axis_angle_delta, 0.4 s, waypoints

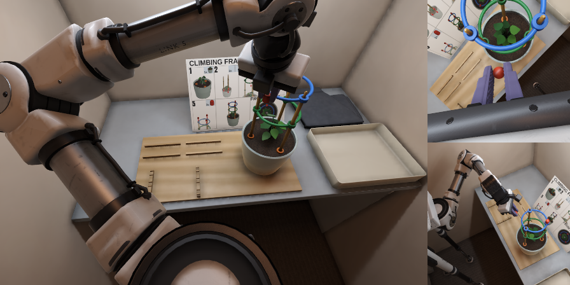R 589 -163 1186, 35 -23 -91, -59 -81 -2, 16. Camera 245 -7 1462, 62 -6 -78, -10 -100 0

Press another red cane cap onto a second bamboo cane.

position: 0.0 -6.3 3.7; rotation: -0.83 -0.55 -0.04 3.3; gripper: 0.0
